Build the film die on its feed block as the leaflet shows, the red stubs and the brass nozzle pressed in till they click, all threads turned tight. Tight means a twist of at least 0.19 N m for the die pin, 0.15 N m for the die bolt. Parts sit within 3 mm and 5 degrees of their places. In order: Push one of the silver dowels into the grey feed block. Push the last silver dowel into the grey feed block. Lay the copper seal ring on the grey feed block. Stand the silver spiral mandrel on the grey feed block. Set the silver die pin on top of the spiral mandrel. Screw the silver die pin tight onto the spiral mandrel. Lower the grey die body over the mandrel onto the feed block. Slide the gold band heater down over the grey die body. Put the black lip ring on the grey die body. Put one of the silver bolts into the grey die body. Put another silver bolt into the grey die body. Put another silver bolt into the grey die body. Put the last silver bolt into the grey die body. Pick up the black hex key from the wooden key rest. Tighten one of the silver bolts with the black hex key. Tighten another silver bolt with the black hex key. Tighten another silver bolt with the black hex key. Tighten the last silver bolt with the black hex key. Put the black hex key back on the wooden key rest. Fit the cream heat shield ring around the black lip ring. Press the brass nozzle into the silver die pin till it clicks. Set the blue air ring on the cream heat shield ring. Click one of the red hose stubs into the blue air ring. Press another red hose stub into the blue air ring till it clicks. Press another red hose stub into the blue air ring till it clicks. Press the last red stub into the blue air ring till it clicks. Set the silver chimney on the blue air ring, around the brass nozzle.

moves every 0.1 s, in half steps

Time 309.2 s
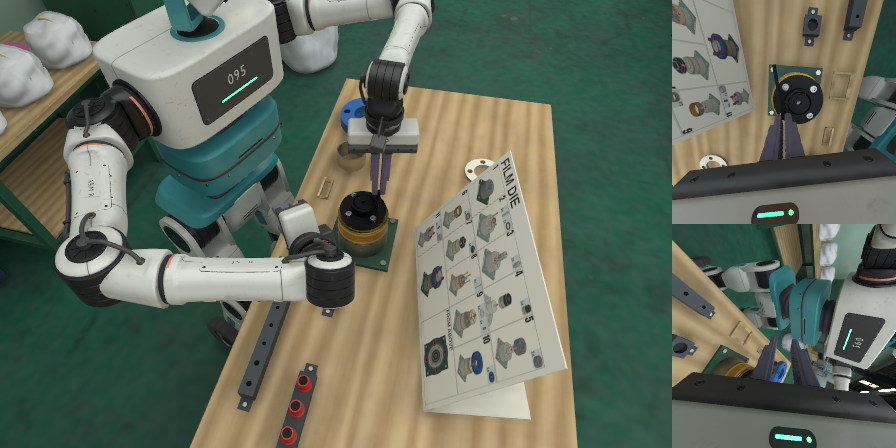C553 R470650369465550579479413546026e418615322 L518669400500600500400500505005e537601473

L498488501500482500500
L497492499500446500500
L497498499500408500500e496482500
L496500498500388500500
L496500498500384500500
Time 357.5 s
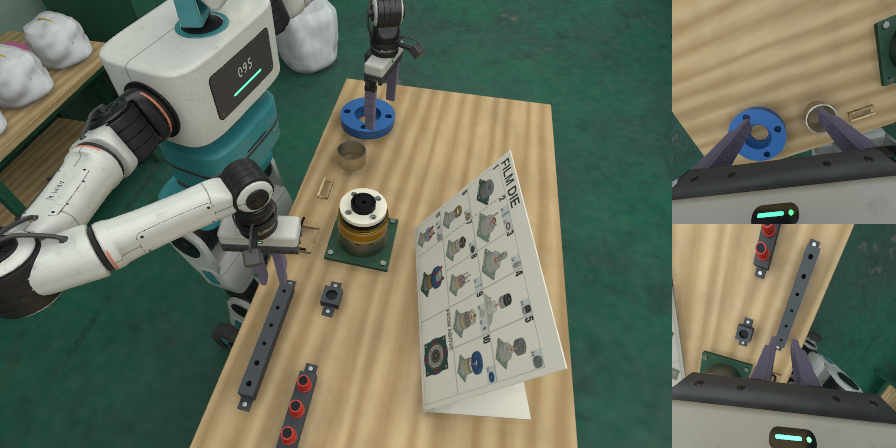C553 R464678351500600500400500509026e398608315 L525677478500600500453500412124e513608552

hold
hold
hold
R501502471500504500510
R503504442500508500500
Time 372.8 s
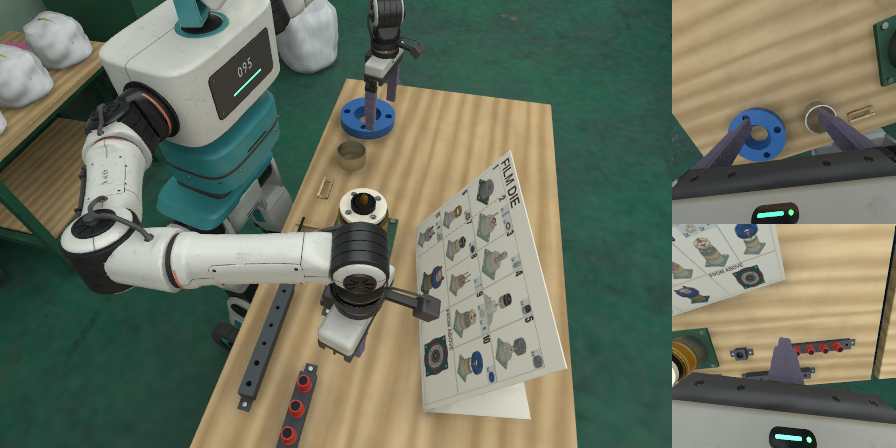C553 R502663311499600500450500413000e428603320 L525678477500600500453500412124e513608551

R501498502499500498500
hold
R500500500
B500500501
B500500511
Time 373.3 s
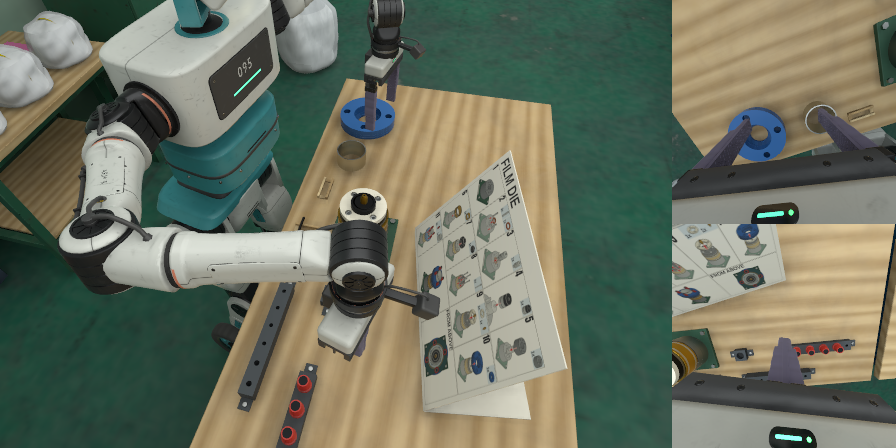C553 R502663311500600500451500413000e428603320 L525678478500600500453500412124e513608551

B500500528
R502500503 B500500544
B500500551
L499500503 B500500547
B500500533
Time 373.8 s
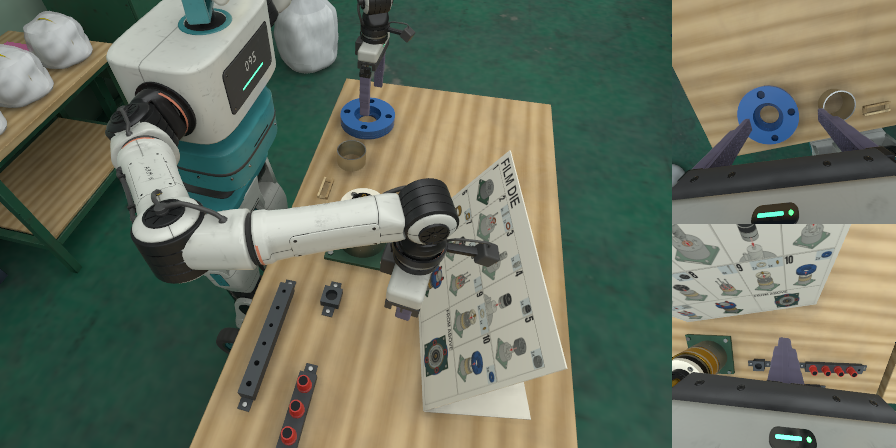C553 R524663327500600500465500406000e447603323 L519678495500600500468500405124e497608565

hold
R498500497 L501500497
hold
hold
L500500500
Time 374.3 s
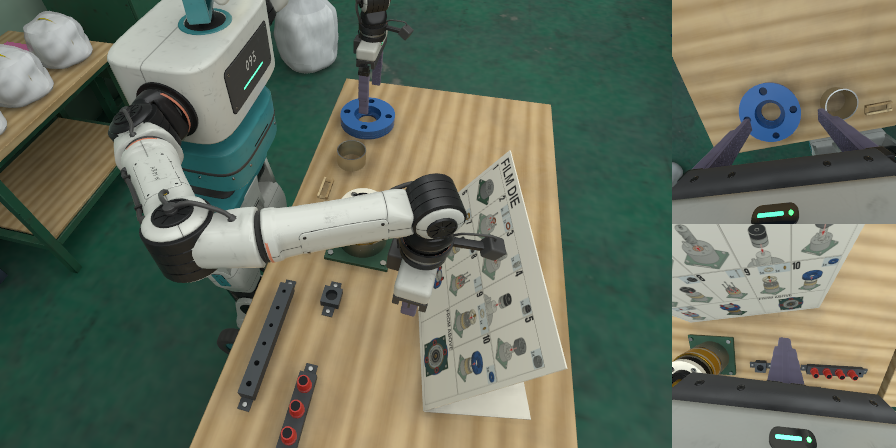C553 R525663327500600500466500406000e450603323 L519678495500600500468500405124e494608566

hold
hold
L499502503500500500460
L500516519500498500460
L500534535500494500460
L501552544500492500460
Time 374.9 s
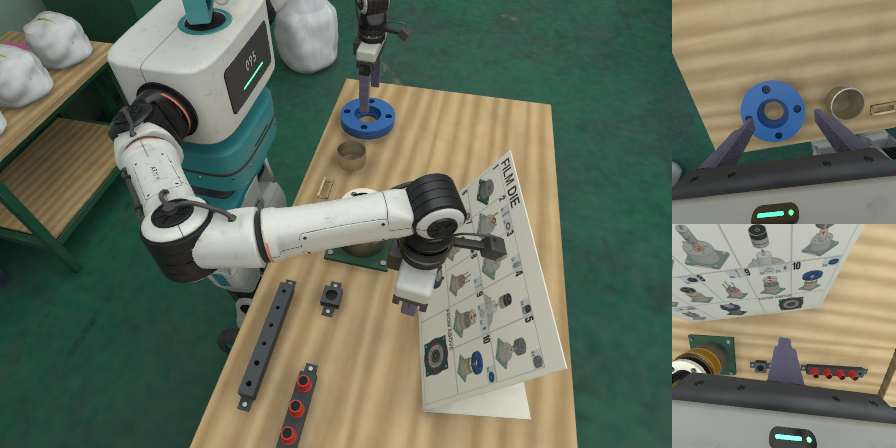C553 R525663327500600500466500406000e450603323 L519681499500600500470500405101e491611569

L501562544500492500460
L500560528500496500460
L499552510500498500471
L501530502
L500510500
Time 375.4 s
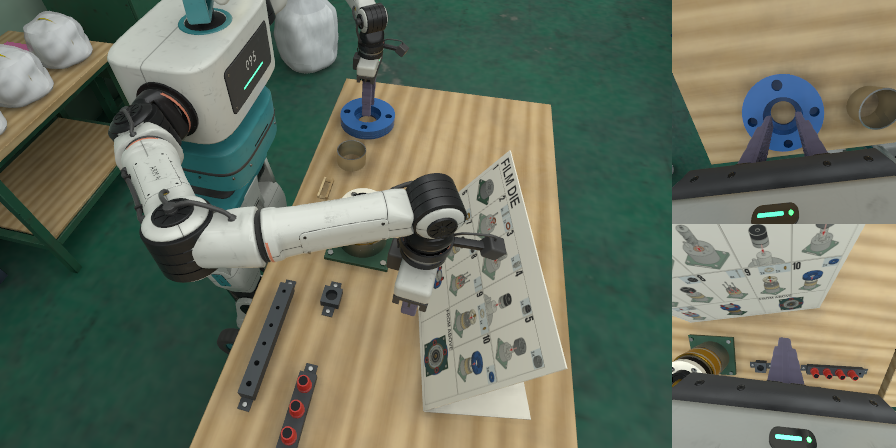C553 R525663327500600500466500406000e450603323 L519695505499600500474500403042e487616572

hold
hold
hold
L501514502
L501530502500500500533
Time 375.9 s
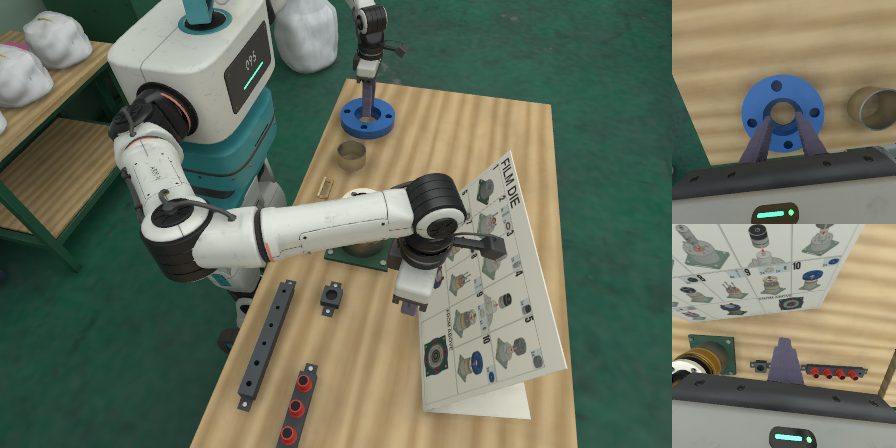C553 R525663327500600500466500406000e450603323 L519696505500600500474500403042e487616572

L499536503
L498534501
L498522501
hold
hold
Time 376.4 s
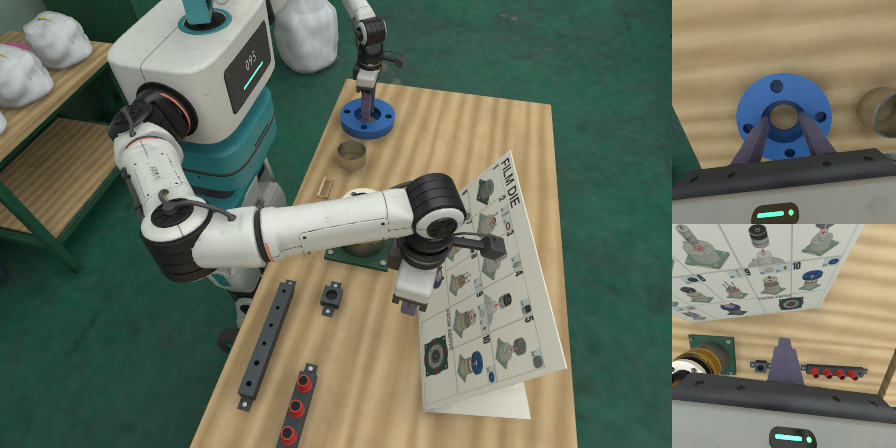C553 R525663327500600500466500406000e450603323 L519703506499600501474501403056e488617571

hold
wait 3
L500480500
L501458497
L499442479
L493440457e526476482
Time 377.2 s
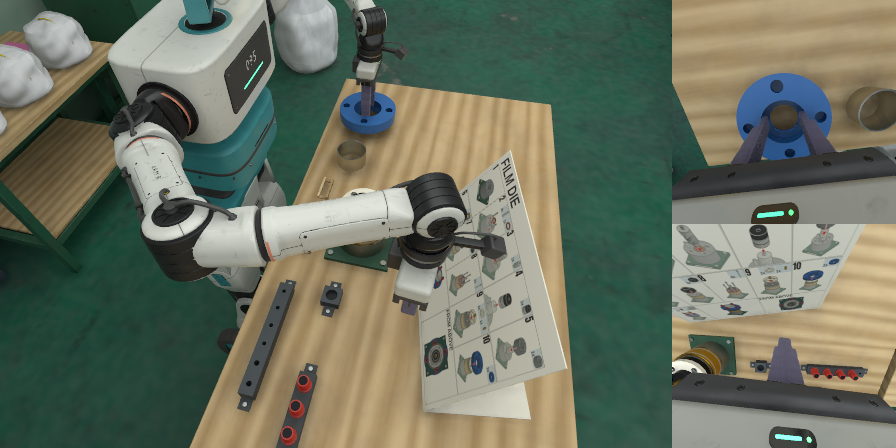C553 R525663327500600500466500406000e450603323 L518695503499600500474500403056e488616571

L489442434e548468464
L487444419e561462450
L485448413e565462438
L486450415e559458435
L486456427
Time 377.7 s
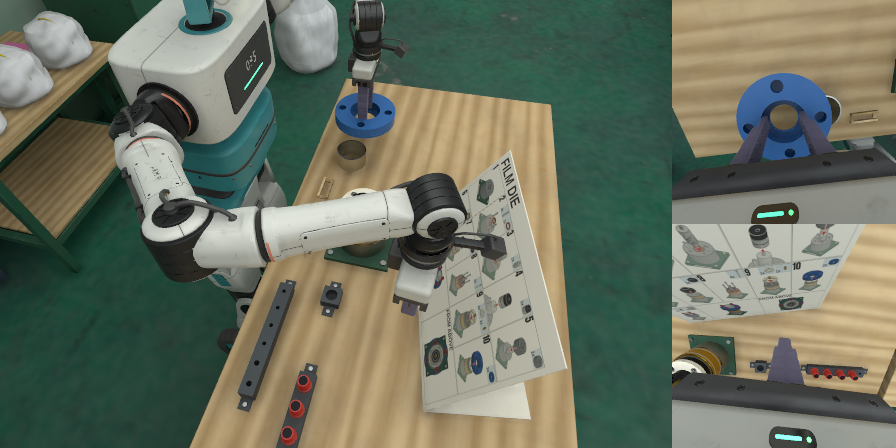C553 R525663327500600500466500406000e450603323 L515681482500600501474501403056e504606557

L489464443
L495478468
hold
L500496500
hold
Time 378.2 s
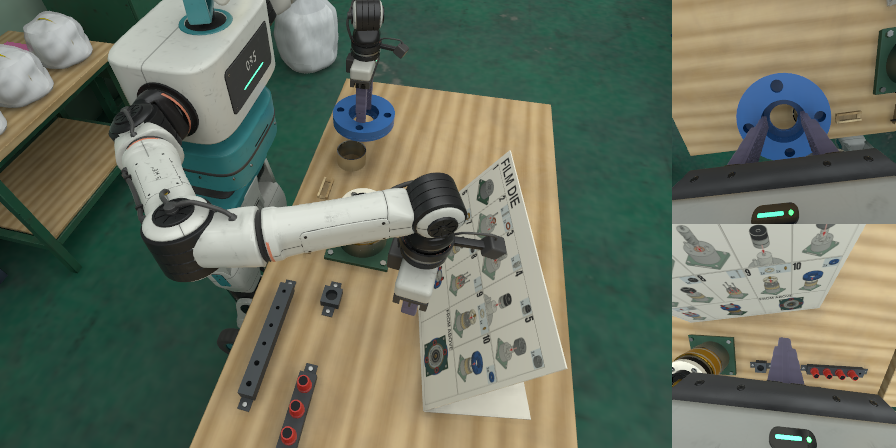C553 R525663327500600500466500406000e450603323 L514678476500600500474500403061e508603550

hold
B500500499
B500500497
B500500494
B500500491
B500500489
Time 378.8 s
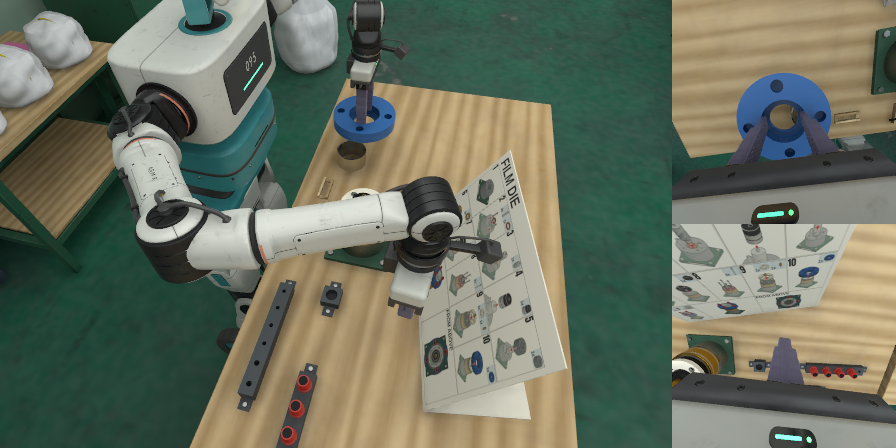C553 R523663326500600500464500407000e448603323 L514678474500600500472500404061e510603549

B500500487
B500500486
B500500485
B500500484
B500500483
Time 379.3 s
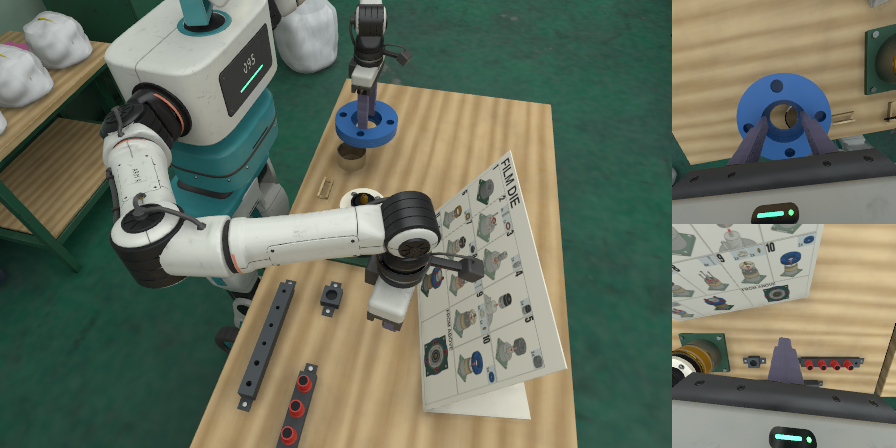C553 R516663321500600500460500408000e441603321 L515678470500600500468500405061e515603544

B500500483
B500500484
B500500485
B500500487
B500500489
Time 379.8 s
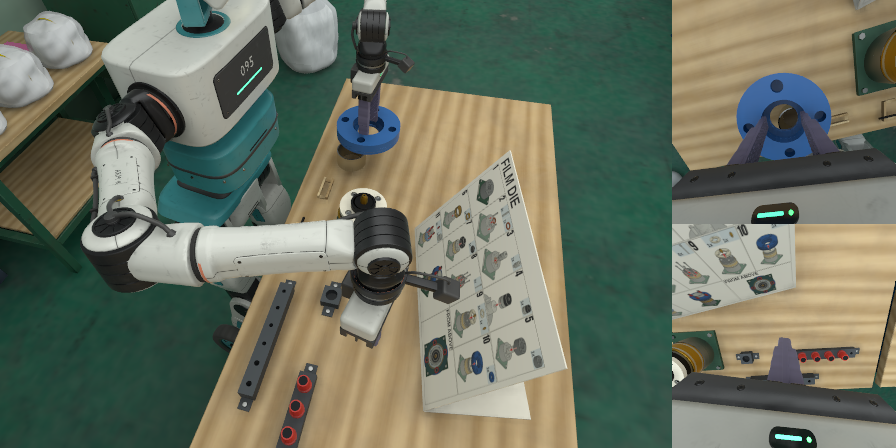C553 R508663314500600500454500411000e433603320 L516678463500600500462500408061e520603538

B500500491
B500500493
B500500496
B500500498
B500500496
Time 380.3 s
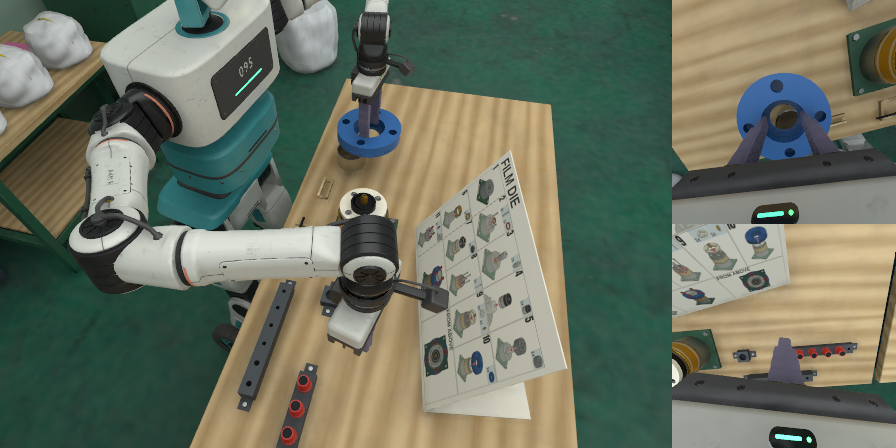C553 R505663312500600500452500412000e430603320 L516678461500600500460500409061e522603535

B500500492
B500500491
B500500494
hold
hold
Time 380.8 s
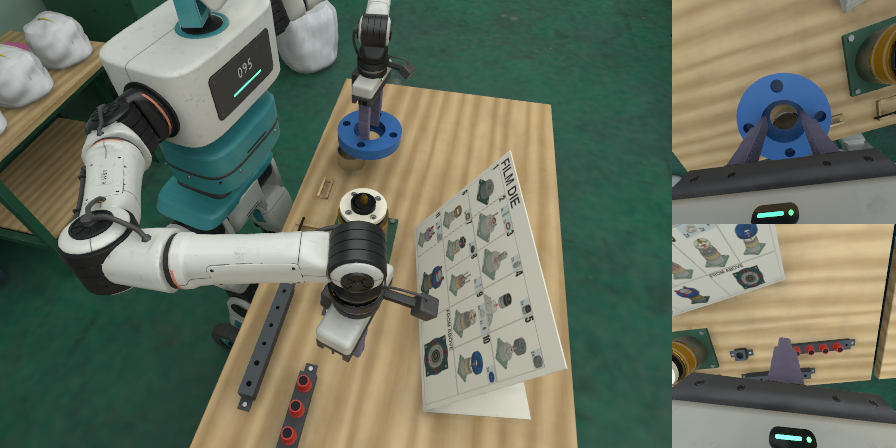C553 R501663311500600500450500413000e427603320 L517678459500600500458500409061e524603533

hold
hold
L500500500
hold
L497490488
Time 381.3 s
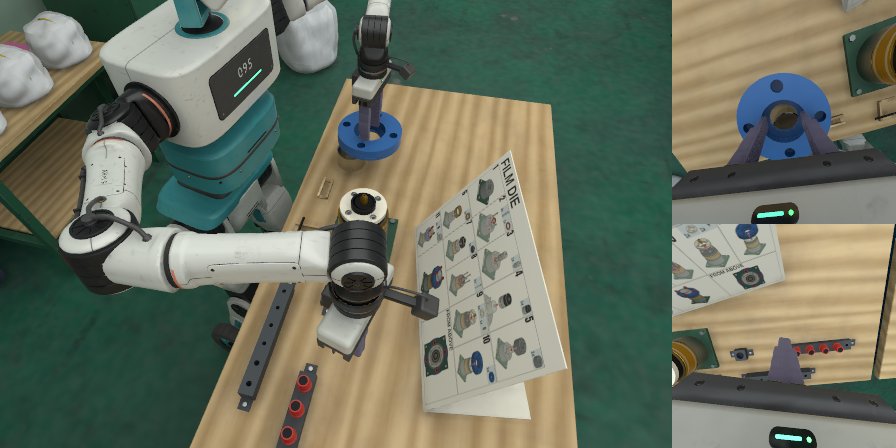C553 R502663311500600500450500413000e427603320 L517679459500600500458500409062e524603533

L494476466500498500500
L493464441500496500500
L491454422500494500500
L491446410500494500500
L488446407500494500500e506458405
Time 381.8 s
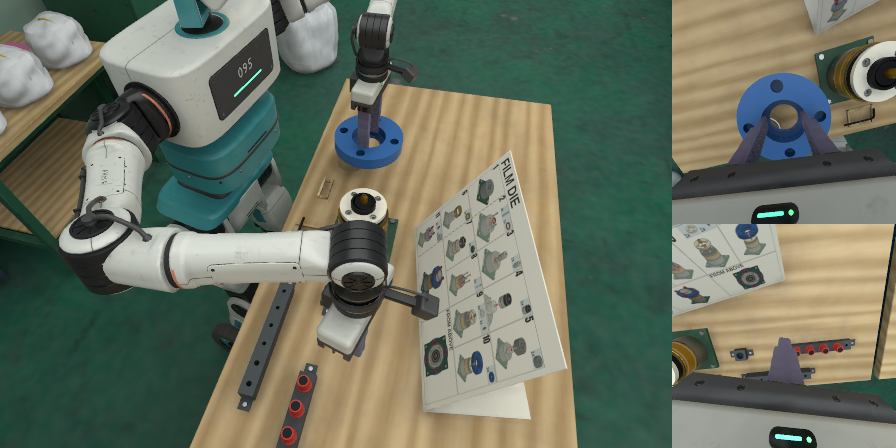C553 R502663311500600500450500413000e427603320 L514668440499600501462501408062e529597516

L489450404500494500500
L489454404499494498500
L488458402499494498500
L488462402499494498500
L489468399498494501500e477482407
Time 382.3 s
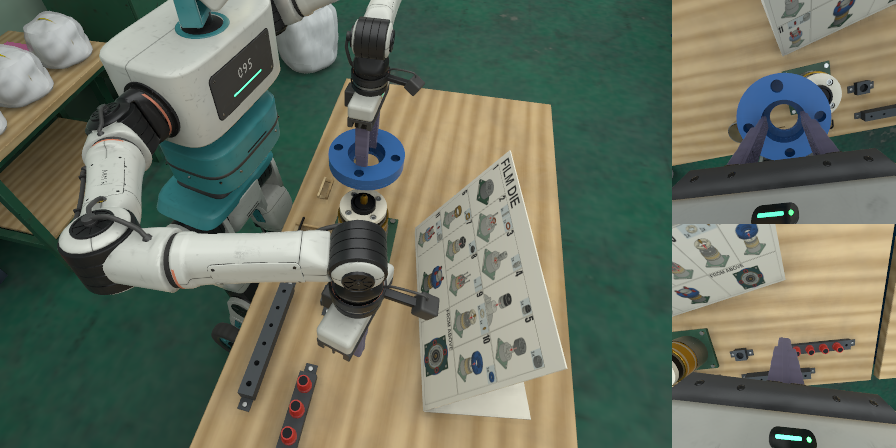C553 R502663311500600500450500413000e427603320 L511658413499600502467502406062e527590488

L489470399498494501500
L491486410497494499500
L493516430
L498538457499498498500
L500544484
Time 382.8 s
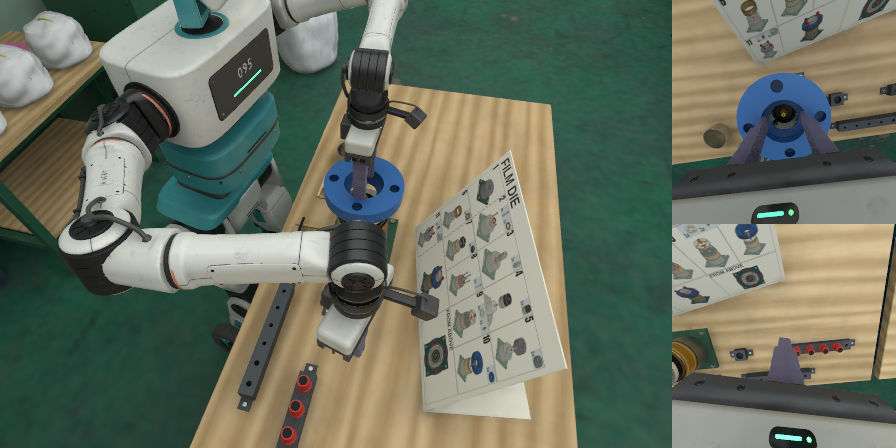C553 R502663311500600500450500413000e427603320 L509661394499600501471501404062e521591468

L502536499
L501520502
L501506502
hold
hold
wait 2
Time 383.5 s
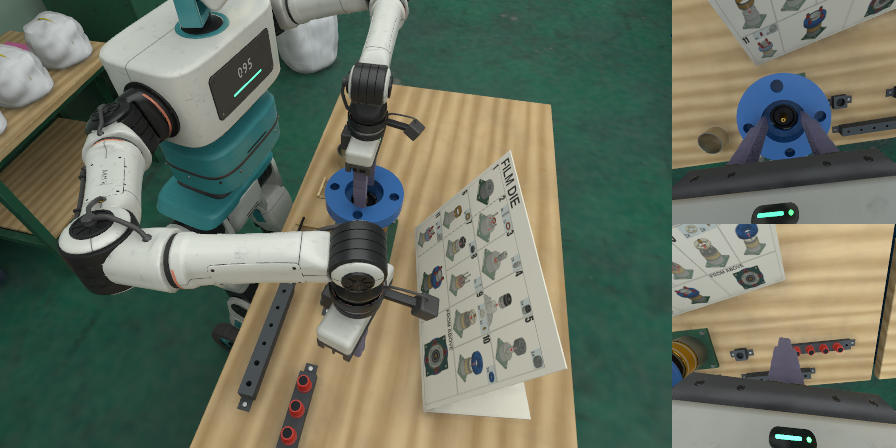C553 R502663311500600500450500413000e427603320 L509666395499600501471501404062e522594468

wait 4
L498500501498498501500
L498506501498494501500
L498510501
L500512500
L500512500
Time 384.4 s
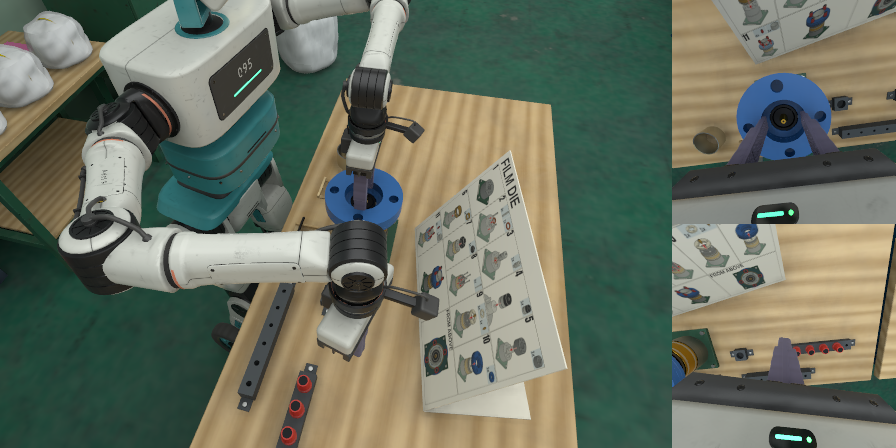C553 R502663311500600500450500413000e427603320 L509669395499600500473500404062e523595468

L500508500
L500504500
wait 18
L500502500500500500500
hold
hold
hold
hold
L500502500500500500490
L500502500500500500490
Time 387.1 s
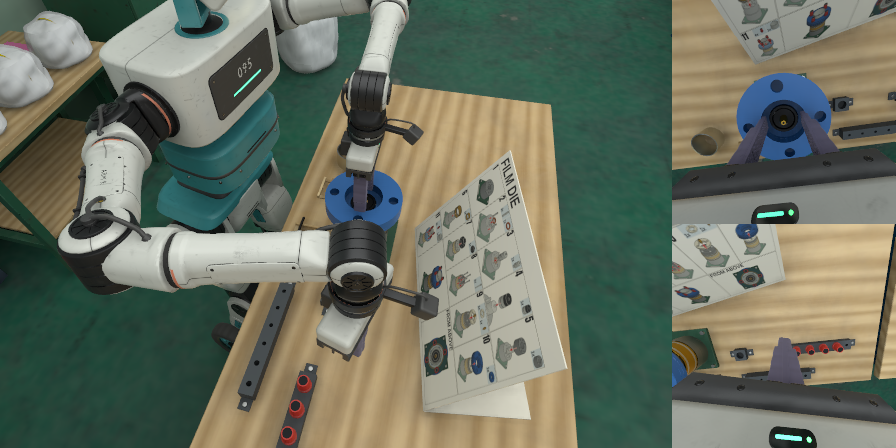C553 R501663311500600500450500413000e427603320 L509670395499600500474500404062e523596468

L500502500500500500490
hold
L500502500500500500494
hold
hold
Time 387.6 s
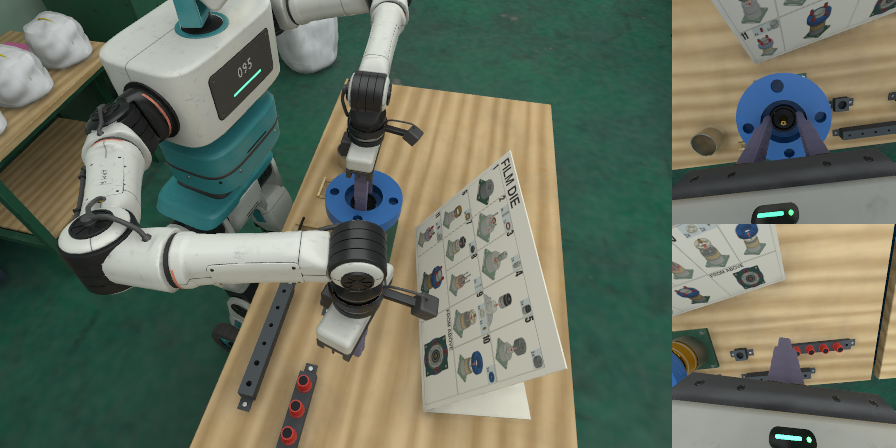C553 R501663311500600500450500413000e427603320 L509670395499600500474500404045e523596468

hold
R497502499500502500539 L500496500
R483516499500512500500 L500478500
R467530496500522500500 L499458503
R455542494500530500500 L499448510
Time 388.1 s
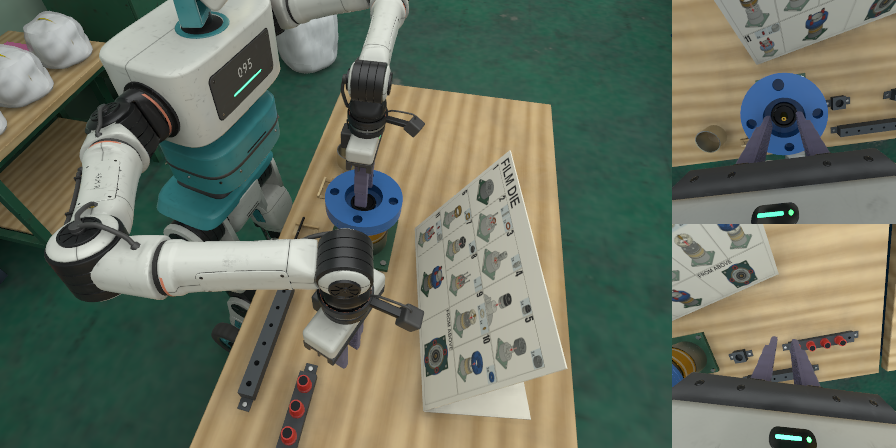C553 R497667310500600500441500420036e423604318 L509664395499600500474500404046e522594469

R449548493500536500500 L503448524e498470524
R445552493500538500500 L507468554e510474552
R445552493500536500500 L511490584
R451552497500534500500 L513504599
R460556496500530500500 L512508602
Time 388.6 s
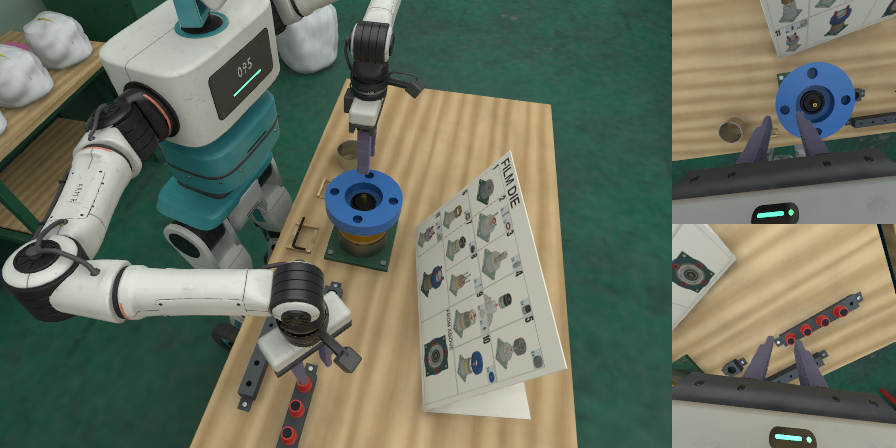C553 R483681309500600500417500444039e409610315 L512659414500600499474499404046e526589486

R475560497 L511508601
R490558499501504502500 L511508601e505504597
R500536500 L512508602e498506599
R502512499500500500500 L510508603e492512600
R500498500 L510508603502500499500
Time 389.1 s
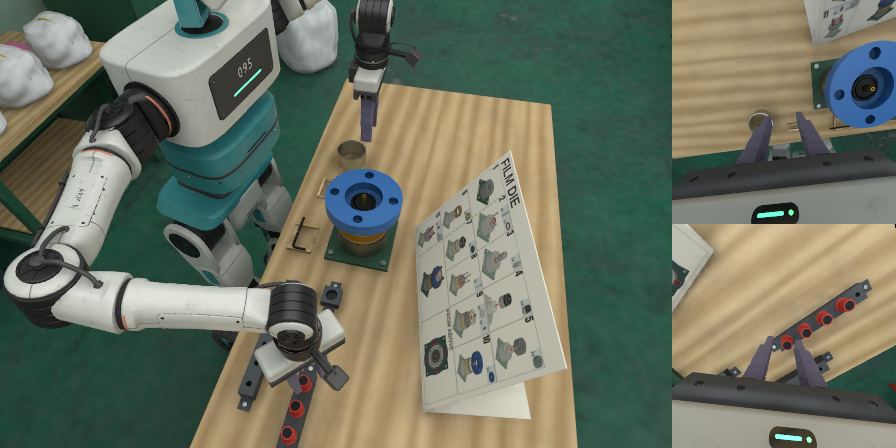C553 R481691308500600500415500448039e407614314 L514661442500600499474499404046e527591514

L511508601
L511506584
L508506565
L503504536
L500502512
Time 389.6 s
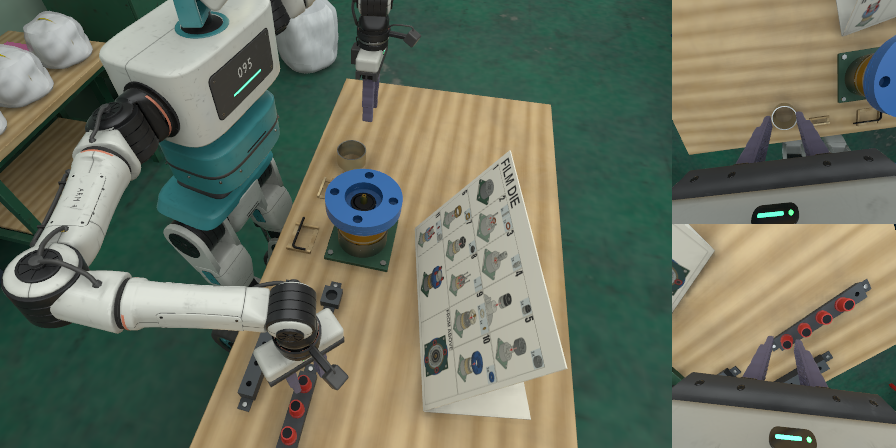C553 R481691308500600500415500448039e406614314 L516663459500600499474499404046e522597534

hold
hold
R490516503
R483534503
R487546501 L500498500
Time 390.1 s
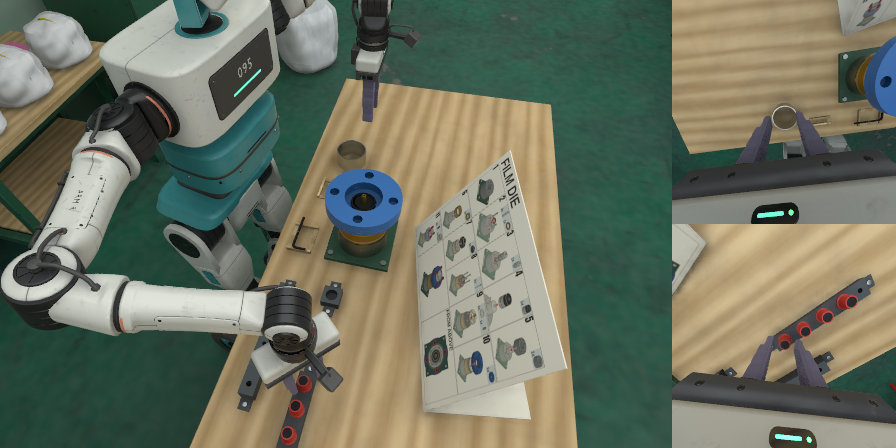C553 R478696308500600500415500448039e405615314 L516663459500600500474500404046e522597534

R496546500
R500530500
R500510500
hold
R500500500500500500461
R500500500
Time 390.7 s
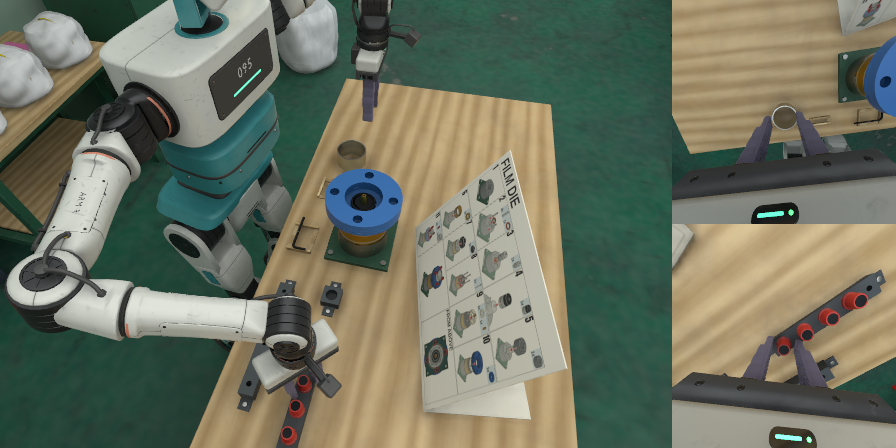C553 R478701308500600500415500448039e405617314 L516662459500600500474500404046e522597534

hold
hold
hold
hold
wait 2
R500498500500500500510
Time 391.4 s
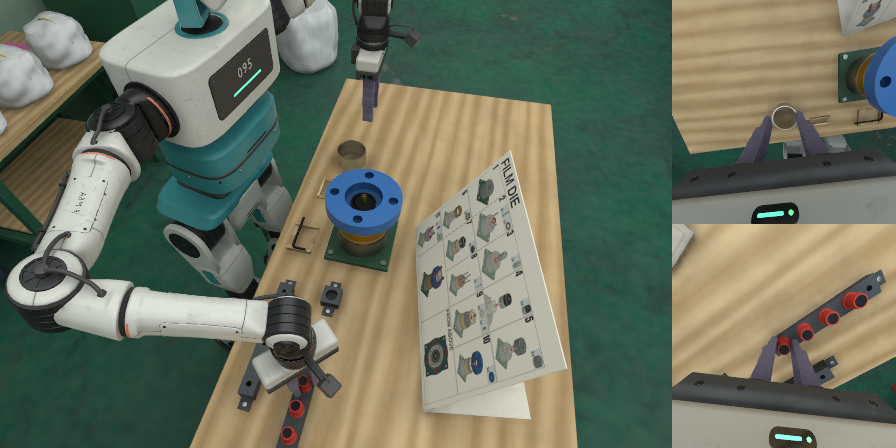C553 R478701308500600500415500448026e405617314 L516662459500600500474500404046e522597534

R500500500500500500508
hold
hold
R500498500
R500496500
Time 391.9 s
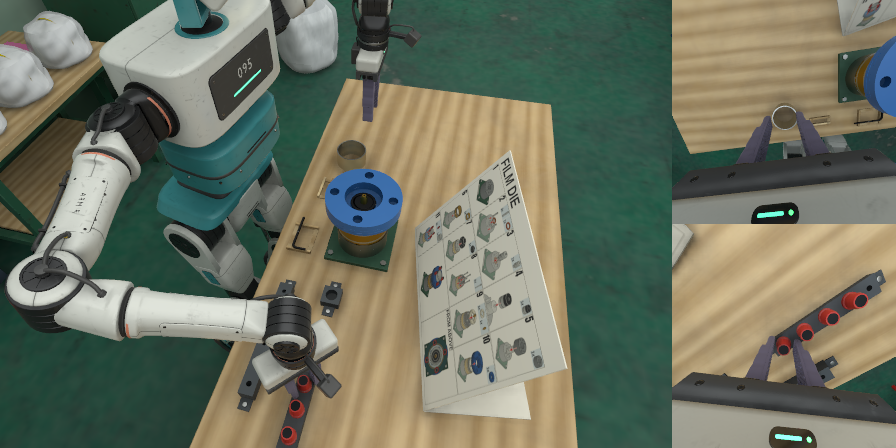C553 R478701308500600500415500448034e405617314 L516662459500600500474500404046e522597534

R500496500502500499466
hold
hold
hold
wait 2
R500476500
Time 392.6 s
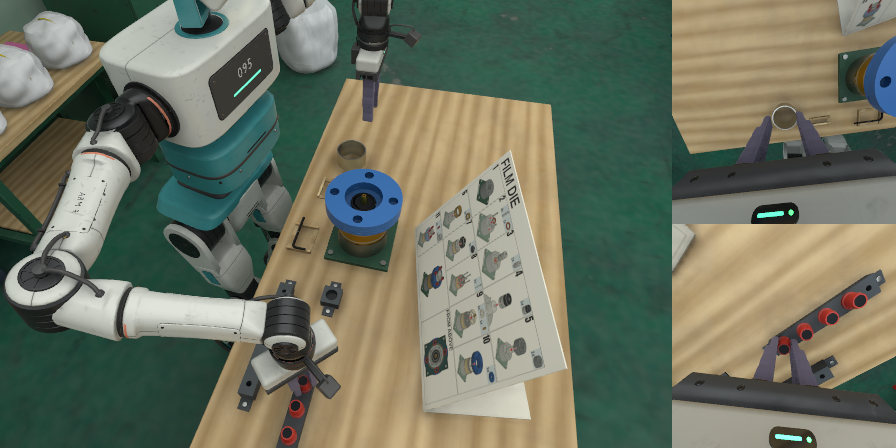C553 R478700308500600501415500448022e405617314 L516662459500600500474500404046e522597534

R501452502e494478501
R502438508e498476501
R508436516498498501500
R517442544498492501500
R528446570500484500500
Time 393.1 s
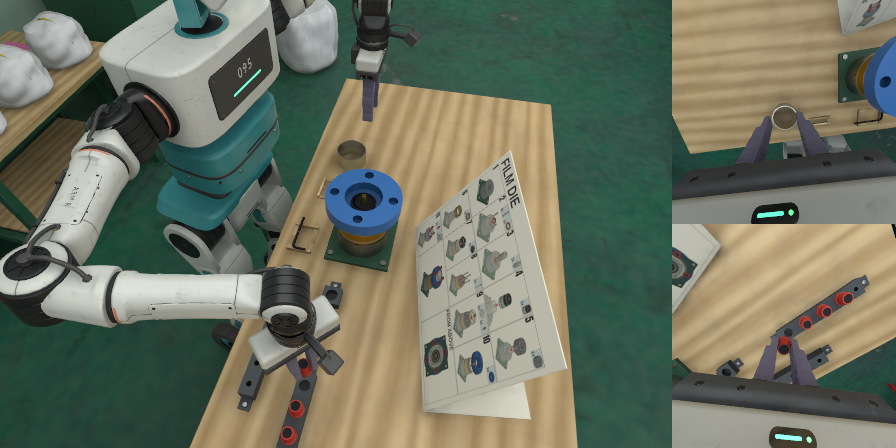C553 R480685313500600500416500446022e405612314 L516662459500600500474500404046e522597534

R532450585500482500500
R534450592503482501500
R535454593503482501500
R537454592502482499500e555468514
R537452592500482500500
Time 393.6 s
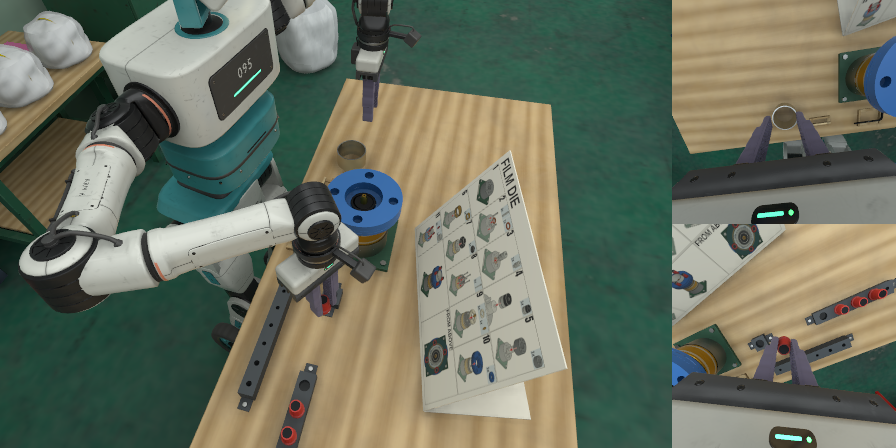C553 R489672338500600500427500432022e417606316 L516662459500600500474500404046e522597534

R535452593500480500500
R535454593503480501500
R534454592503482501500
R535454593502482499500e564466536
R535454593500482500500e565464543
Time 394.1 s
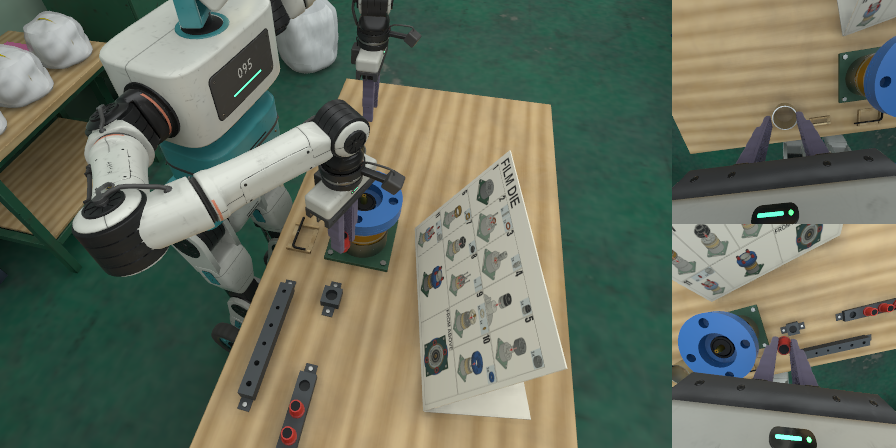C553 R499659363500600500440500420022e435597324 L516662459500600500474500404046e522597534

R535462589500482500500e564470545
R532476581502482499500e556480543
R521504550
R507526519
R501530502
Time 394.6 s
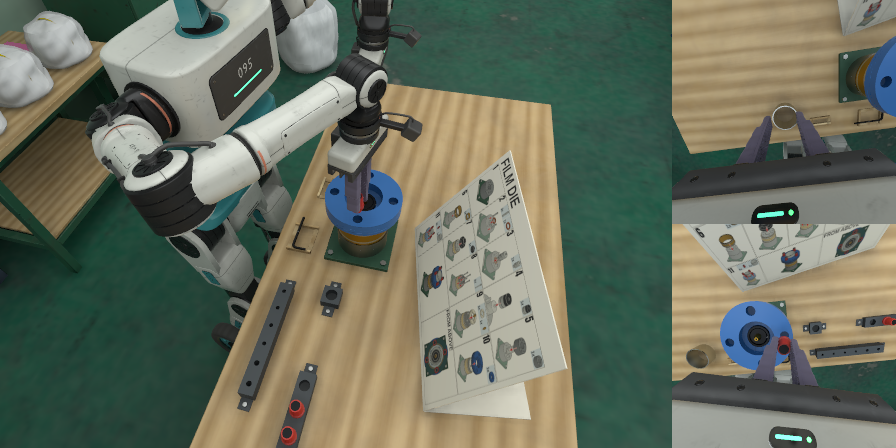C553 R505656380500600500450500414022e447594333 L516662459500600500474500404046e522597534

R499522498
R500512500
hold
hold
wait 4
R502510496
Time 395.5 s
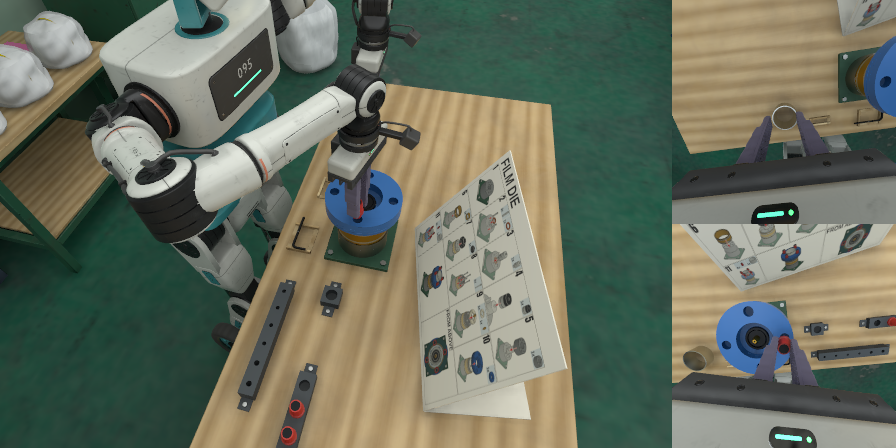C553 R505659380500600501449501414022e447595332 L516662459500600500474500404046e522597534

R504518495497500499500
R502522496
R502520499
hold
R500504500
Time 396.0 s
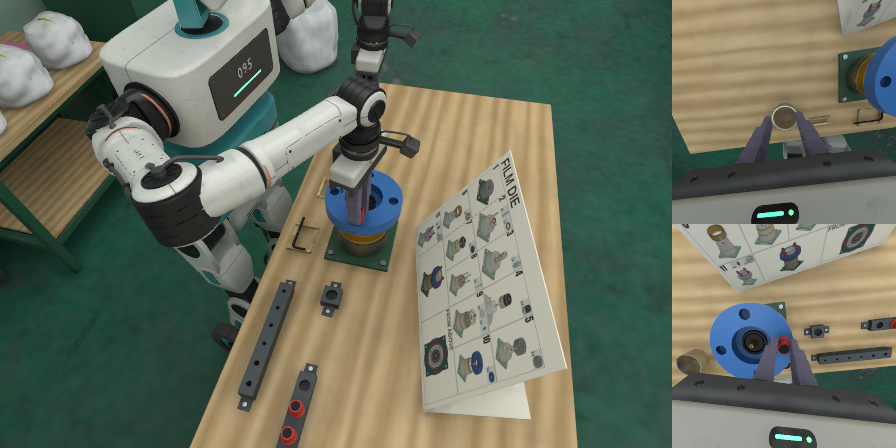C553 R506664379500600500450500414022e447597332 L516662459500600500474500404046e522597534

R500500500
hold
R500500500
R500508500
R500518500
R500522500
R501532502 L502502499
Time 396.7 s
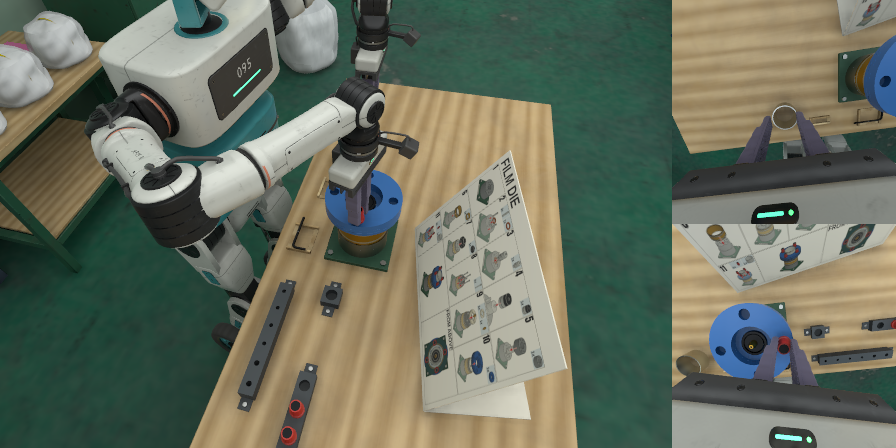C553 R506664379501600499449500414022e447597332 L516662459500600500474500404046e522597534

R501540502
R501546502
R501548502
hold
R503502498501500502500
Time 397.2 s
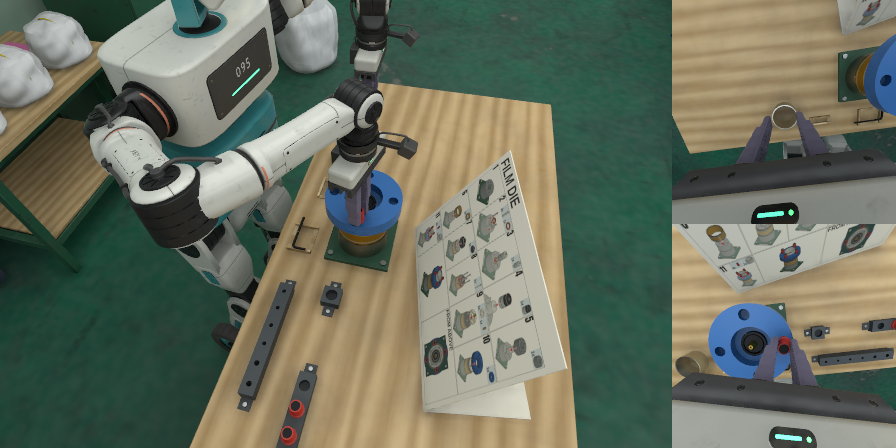C553 R506665379502600499449500414022e447598331 L516662459500600499474500404046e522597534

hold
hold
hold
hold
R502500499
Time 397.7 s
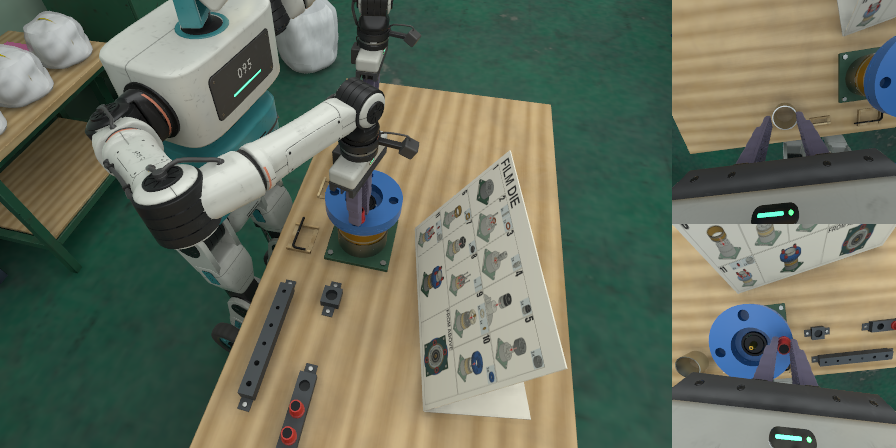C553 R506665379501600499449500414022e447598332 L516662459500600500474500403046e522597534

R500496500502500503500
L500502500
hold
hold
hold
R497500499503502501500
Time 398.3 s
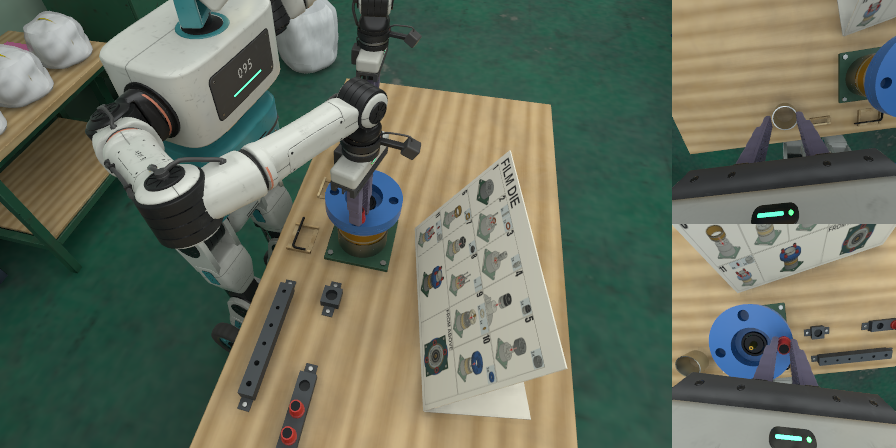C553 R506665379500600499449500414022e448598332 L516663459500600500474500404046e522597534

R497504499503504501500
R497504499501504502500
hold
hold
R497504499501500502517
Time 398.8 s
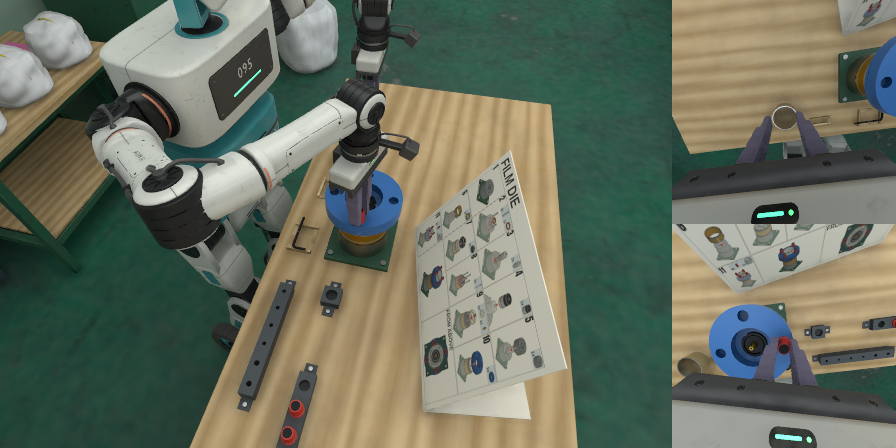C553 R506665379501600500448500415022e447598331 L516663459500600500474500404046e522597534

hold
hold
hold
hold
hold
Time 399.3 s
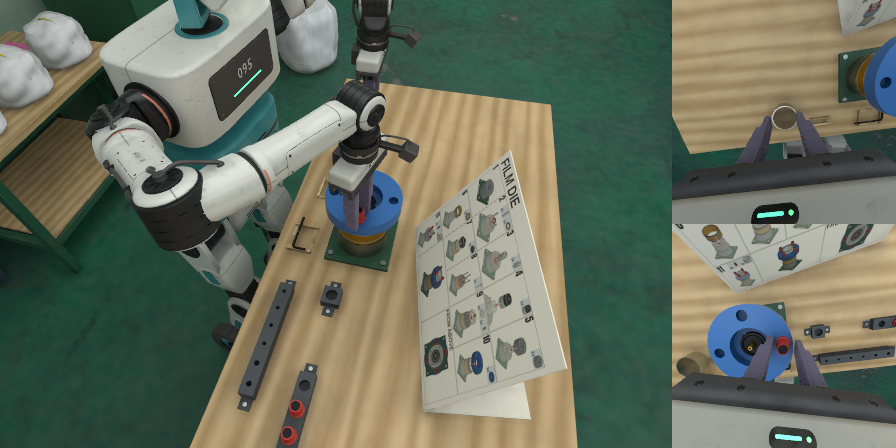C553 R506665379500600500448500415039e447598331 L516663459500600500474500404046e522597534

R501488502
R501466502
R498448497
R496444489500502500500
R487462466501512502500
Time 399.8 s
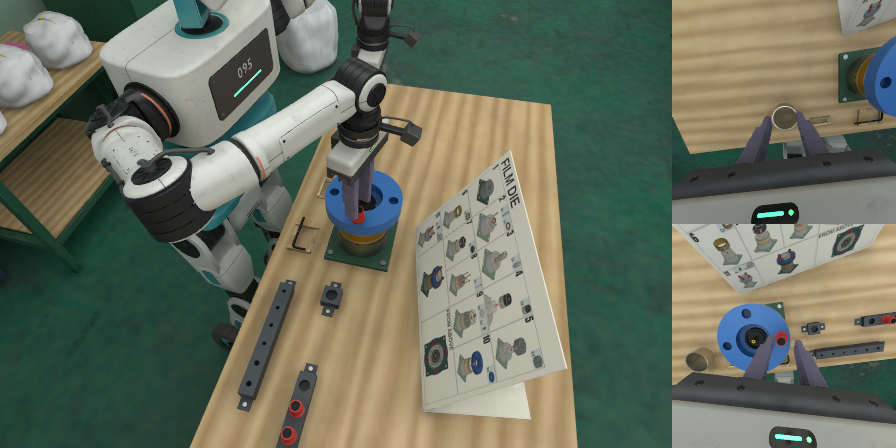C553 R505655377500600500446500416039e446595332 L516663459500600500474500404046e522597534

R477494439501524502500
R470520418500532500500e441510460
R465532407500534500500e433516458
R464534405500534500500
R464538405498534501500
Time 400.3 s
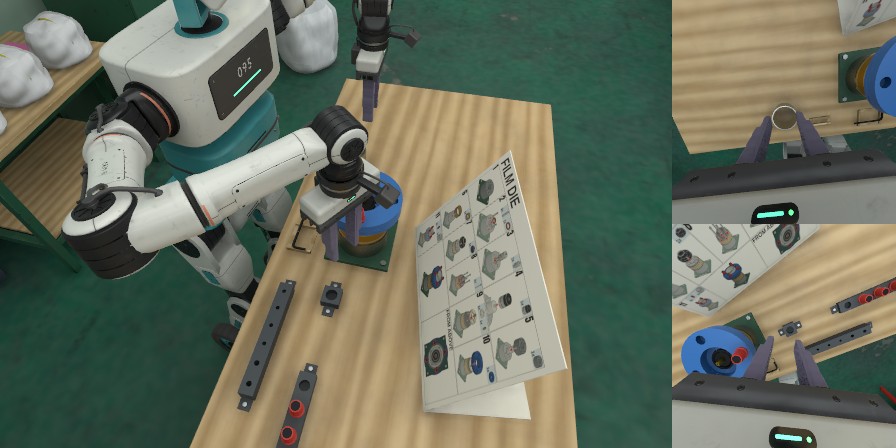C553 R496661354500600501424501435039e430598322 L516663459500600500474500404046e522597534

R465538407498534501500
R465536407500534500500
R464536405500534500500
R464536405498534501500e445520486
R465536407498534501500e450516490
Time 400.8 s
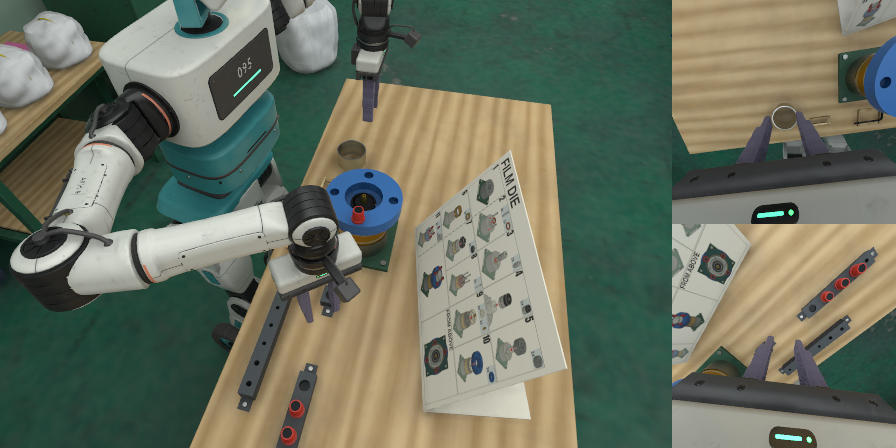C553 R487670331500600501408500460039e414606316 L516663459500600500474500404046e522597534

R467534406500534500500e454516493
R464536405500534500500
R464536405498534501500
R467540410498532501500
R471544420500530500500
